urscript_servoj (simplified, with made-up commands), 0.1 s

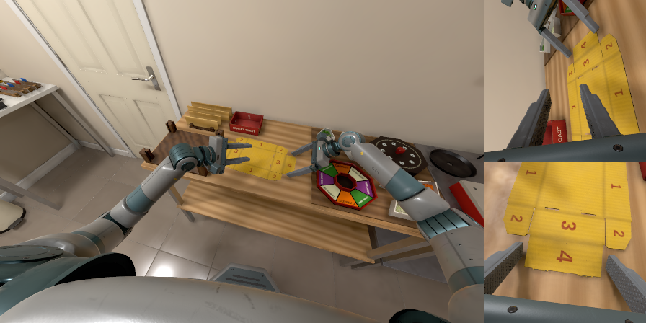R joints 45 40 -50 92 -95 68 -46, 644 -151 19, 12 63 -77, 98 -18 0, 128. L joints 20 32 -29 131 -137 59 -65, 572 60 141, 59 -69 -43, -54 6 -84, 45. Torso joints 756. Base. Camera 131 12 626, 62 10 -77, 15 -99 0
right: servoj([0.7864, 0.7046, -0.8696, 1.6082, -1.6588, 1.1815, -0.7971])
right: rq_move(0)
left: servoj([0.3460, 0.5664, -0.5086, 2.2889, -2.3903, 1.0341, -1.1284])
left: rq_move(165)
set_torso([0.756])
set_base([0.000, 0.000, 0.0000])

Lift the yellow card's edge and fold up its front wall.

right: servoj([0.7838, 0.6996, -0.8723, 1.6051, -1.6651, 1.1764, -0.7965])
set_base([0.000, 0.000, 0.0001])
